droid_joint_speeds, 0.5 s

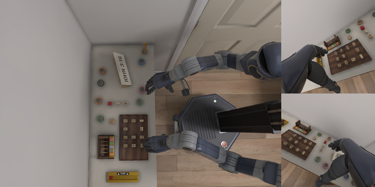R joints 62 25 -59 118 27 -88 23, 461 -210 284, 4 26 -97, 99 -11 1, 96, tips 15 -12 123, 21 106 124, 4 106 125, -13 107 122, -28 104 102. L joints -21 27 -10 94 -14 -88 28, 513 17 243, 0 0 -100, -100 0 0, 96, tips 15 12 123, 21 -106 124, 4 -106 125, -13 -107 122, -28 -104 102. Torso joints 739. Base. Camera 584 -41 1405, -2 -15 -99, -99 15 0

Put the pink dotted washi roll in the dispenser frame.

[0.01, -0.01, 0.00, 0.02, 0.00, -0.01, -0.01, 0.00, 0.000, 0.000, 0.000, 0.000, 0.000, 0.000, 0.000, 0.000, 0.000, 0.000, 0.000, 0.000, 0.000, 0.000, 0.000, 0.00, -0.01, 0.00, 0.02, -0.01, -0.01, 0.00, 0.00, 0.000, 0.000, 0.000, 0.000, 0.000, 0.000, 0.000, 0.000, 0.000, 0.000, 0.000, 0.000, 0.000, 0.000, 0.000, 0.000, 0.245, -0.009, -0.408]
